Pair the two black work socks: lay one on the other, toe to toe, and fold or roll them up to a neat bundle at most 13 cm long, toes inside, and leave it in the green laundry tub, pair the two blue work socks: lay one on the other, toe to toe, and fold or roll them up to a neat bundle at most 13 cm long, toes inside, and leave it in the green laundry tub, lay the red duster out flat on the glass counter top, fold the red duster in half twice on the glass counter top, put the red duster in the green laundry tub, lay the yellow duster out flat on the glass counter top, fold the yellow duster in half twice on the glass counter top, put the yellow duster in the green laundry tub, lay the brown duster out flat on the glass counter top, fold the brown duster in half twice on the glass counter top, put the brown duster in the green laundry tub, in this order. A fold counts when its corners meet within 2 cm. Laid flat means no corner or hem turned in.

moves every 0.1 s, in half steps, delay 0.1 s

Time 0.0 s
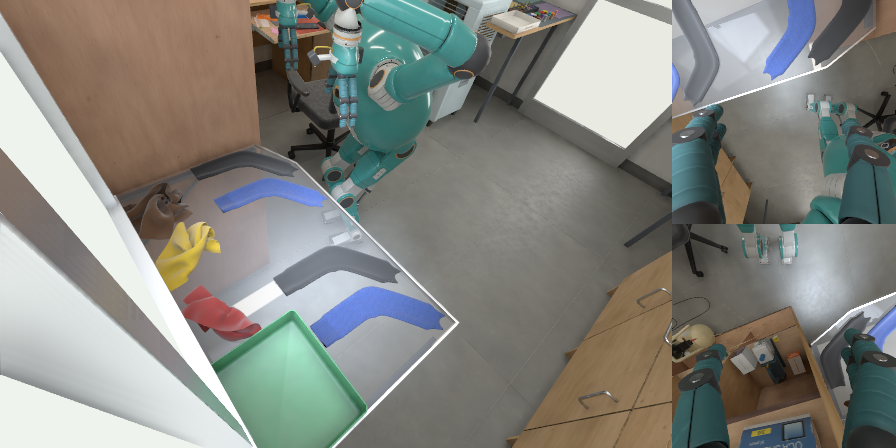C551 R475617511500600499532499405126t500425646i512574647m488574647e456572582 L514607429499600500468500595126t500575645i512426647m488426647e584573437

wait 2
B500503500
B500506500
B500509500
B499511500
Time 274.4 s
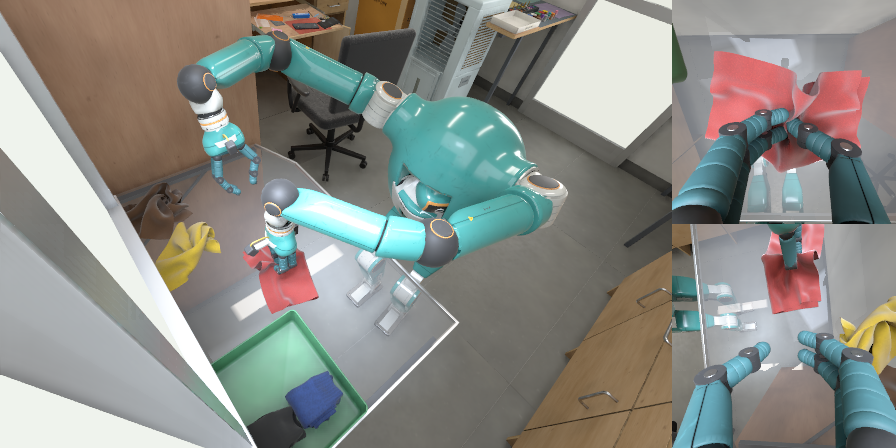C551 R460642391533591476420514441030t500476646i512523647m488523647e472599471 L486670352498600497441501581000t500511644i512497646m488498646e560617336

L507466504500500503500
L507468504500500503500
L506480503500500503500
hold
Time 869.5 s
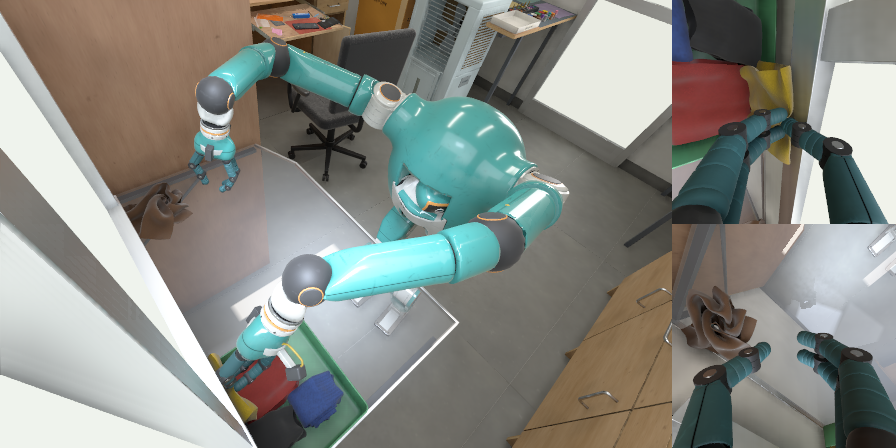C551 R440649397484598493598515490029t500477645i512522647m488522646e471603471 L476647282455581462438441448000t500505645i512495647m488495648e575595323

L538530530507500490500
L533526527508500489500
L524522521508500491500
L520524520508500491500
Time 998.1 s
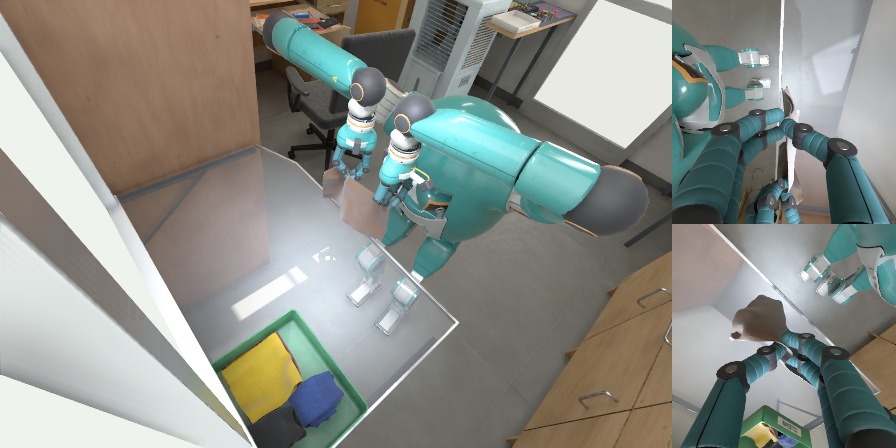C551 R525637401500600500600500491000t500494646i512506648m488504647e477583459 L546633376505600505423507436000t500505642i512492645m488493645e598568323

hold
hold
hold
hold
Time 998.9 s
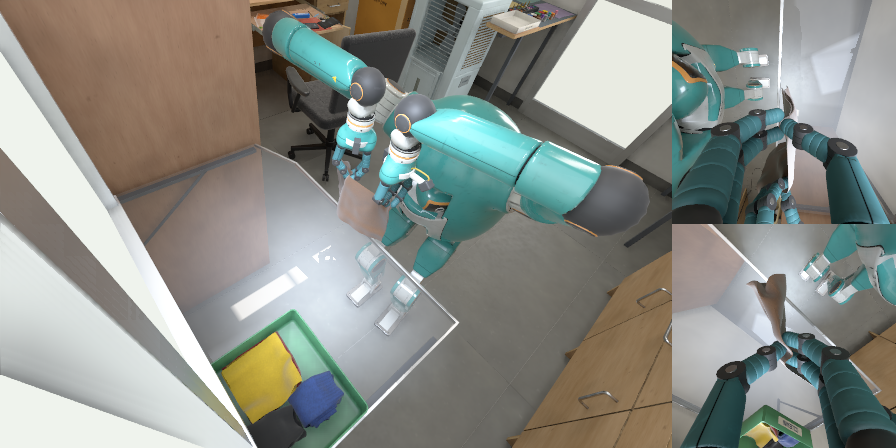C551 R525637401500600499600500491000t500494646i512506648m488504647e477583459 L546633376505600505423507436000t500505642i512492645m488493645e598568323

hold
hold
hold
hold
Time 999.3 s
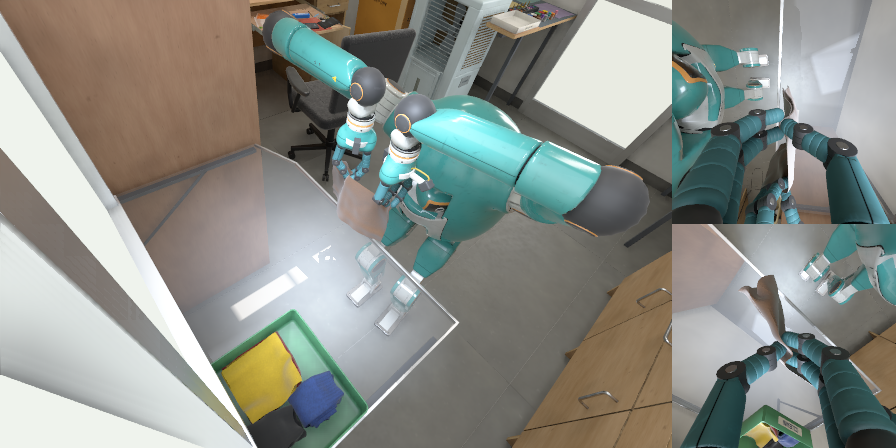C551 R525637401500600499600500491000t500494646i512506648m488504647e477583459 L546633376505600505423507436000t500505642i512492645m488493645e598568323

hold
hold
hold
hold
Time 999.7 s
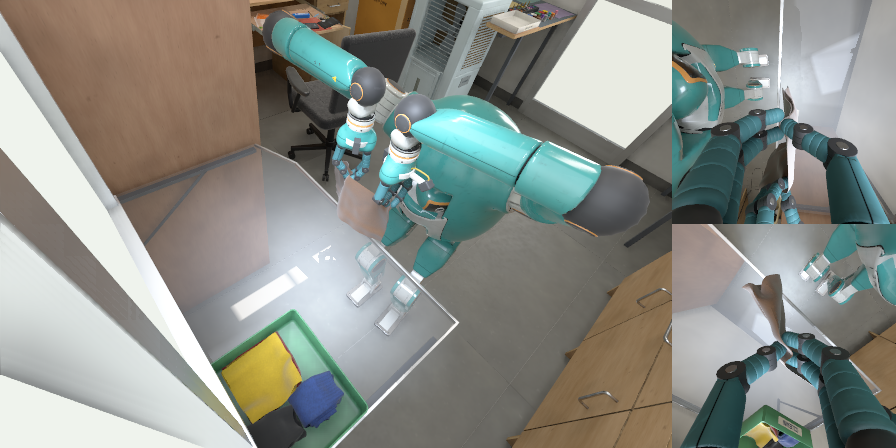C551 R525637401500600499600500491000t500494646i512506648m488504647e477583459 L546633376505600505423507436000t500505642i512492645m488493645e598568323

hold
hold
hold
hold
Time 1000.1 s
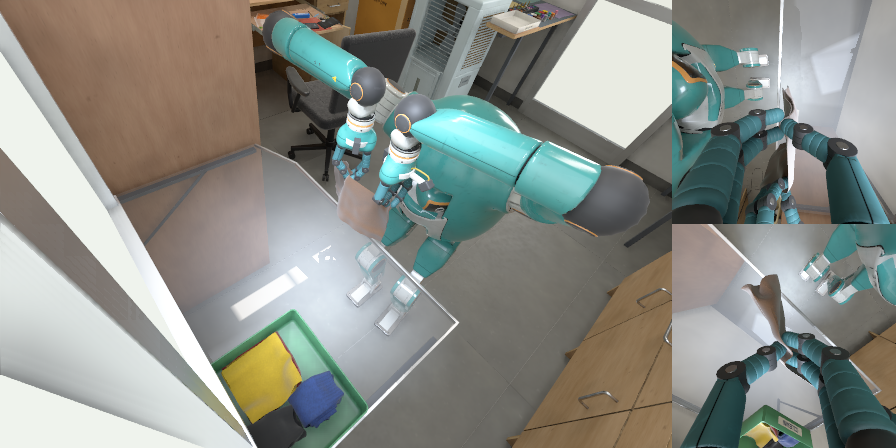C551 R525637401500600499600500491000t500494646i512506648m488504647e477583459 L546633376505600505423507436000t500505642i512492645m488493645e598568323

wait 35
R520502514503500497500 L520504511501500496500
R540504525506500494500 L541506524504500493500
R545504528507500493500 L548506528506500491500e504508490
R543504525508500491500 L544506524506500491500e499518484
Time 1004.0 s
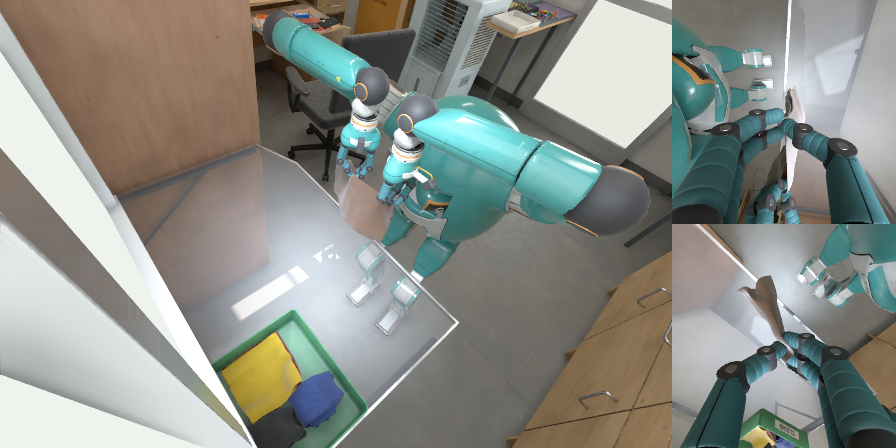C551 R529637404501600501600499491000t500494646i512506648m488504647e478582458 L550633379507600506423509436000t500505642i512492645m488493645e599567322

R537508523507500490500 L537510520504500493500e496518487
R528512520506500491500 L530514518503500494500e499508493
R521514515507500493500 L524518515504500496500
R516518513508500491500e499502496 L518520510504500496500
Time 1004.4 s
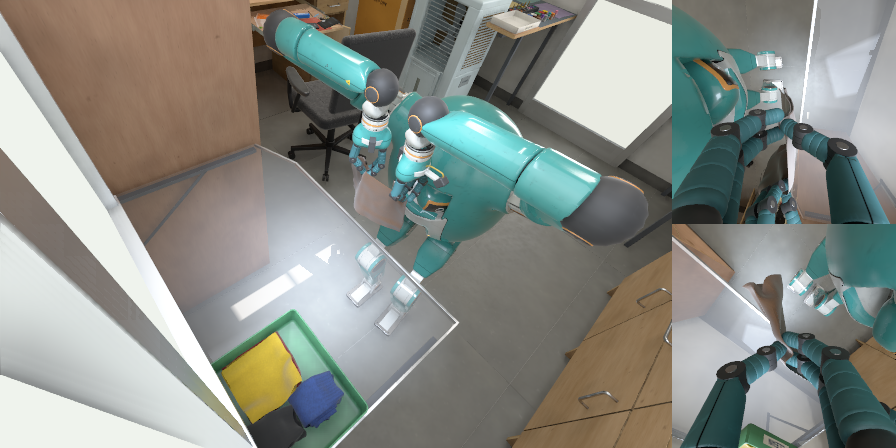C551 R537639409507600505599493491000t500494646i512506648m488504647e478581456 L558635384511599509424515437000t500505642i512492645m488493645e598570320

R511524508508500489500 L513526504506500491500
R509530506508500489500 L507532504507500490500
R503534503511500489500 L504536504507500490500
R500536503511500489500 L503536500507500490500
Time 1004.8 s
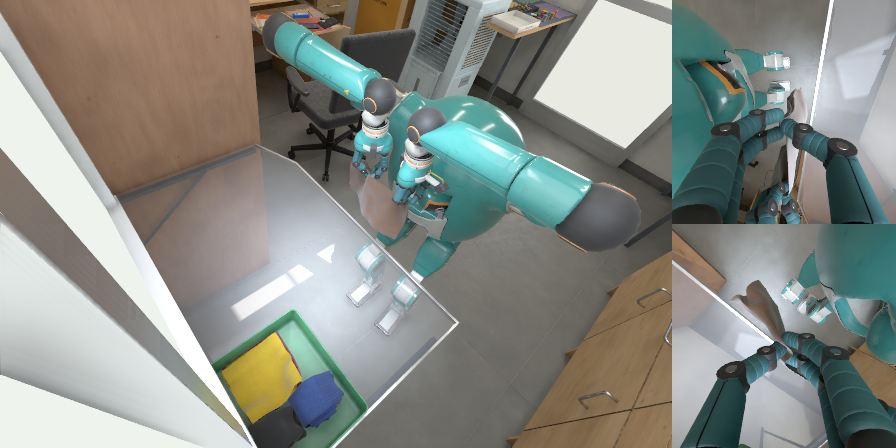C551 R540644411514598511599487490000t500494646i512506648m488504647e477583455 L561641386516598513425521437000t500505642i512492645m488493645e597573319

R500536500508500489500 L501538499507500490500
R499534499507500490500 L499538499506500491500
R493530496507500490500 L494536494507500493500
R486528492508500491500 L489532489507500493500
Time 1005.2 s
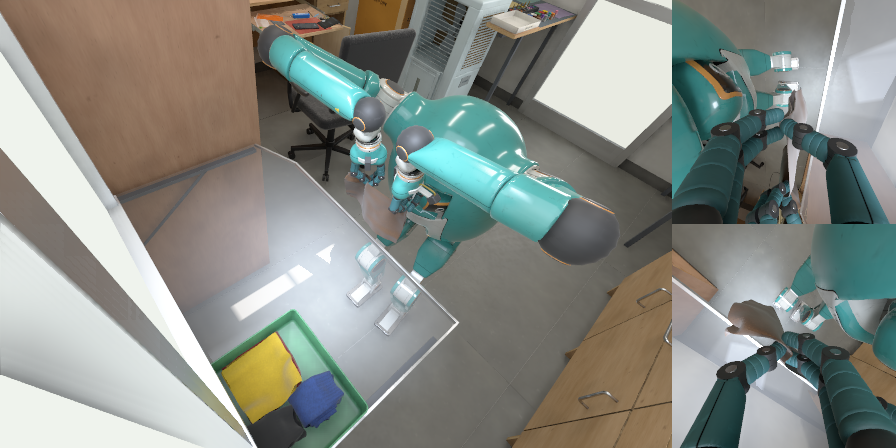C551 R540651411521596517598481489000t500494646i512506647m488504647e475589453 L561649386522596518426528438000t500505642i512492645m488493645e593579317

R479526485504500496500 L480528483
R472522477500498500500 L472524477
R465518473e496512499 L466520472
R463514472499498501500e497506500 L465516470
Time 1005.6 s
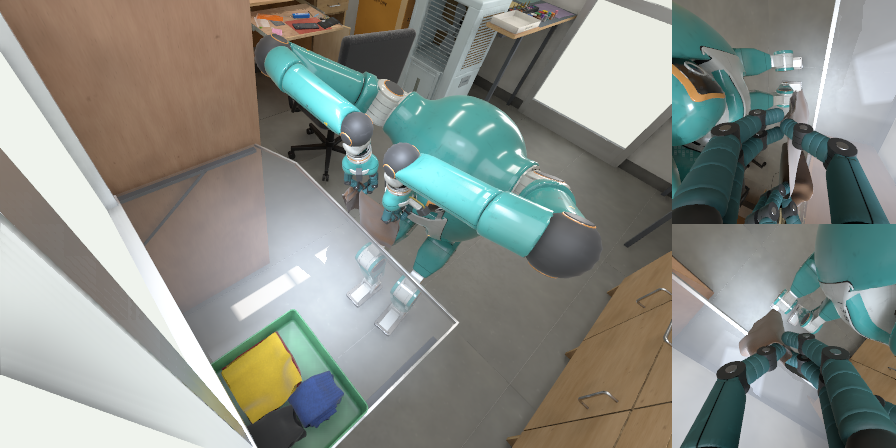C551 R536656408524595520597478489000t500494646i512506647m488504647e473594452 L557654383525595521427532439000t500505642i512492645m488493645e591584315

R474510480 L477512480
hold
L499502499
R499500501
